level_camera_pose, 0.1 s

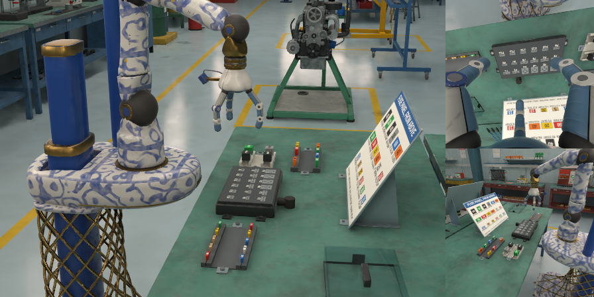R 30 473 1642, 0 100 0, 73 0 68, 112, tips 0 -63 147, 56 32 147, -56 32 147. Base. Camera 705, 0 32 95, 100 1 0
R508618660500600500573500568112t500500500i500500500m500500500 B500500500

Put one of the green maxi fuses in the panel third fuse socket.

R514620666500600501581499558103t500503500i496497500m504497500
